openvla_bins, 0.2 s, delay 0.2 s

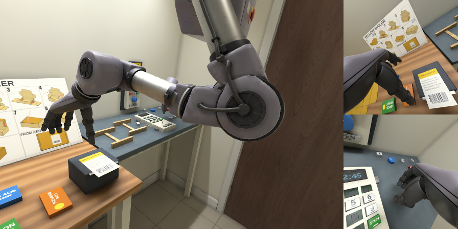R -51 -25 1218, -14 94 33, -5 -33 94, 29, tips 15 25 124, 22 69 125, 5 69 125, -11 40 66, -27 38 59. L -270 55 517, -13 94 33, 89 26 -38, 96, tips 15 12 123, 26 -105 124, 5 -106 125, -16 -106 122, -40 -102 103. Base. Camera 443, 13 -94 -32

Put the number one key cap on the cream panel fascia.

151 130 146 120 180 147 77 128 128 128 128 128 128 128 128 128 128 128 128 128 128 128 128 128 128 128 128 128 255 128 128 128 128 128 128 128 128 128 128 128 128 128 128 128 128 128 128
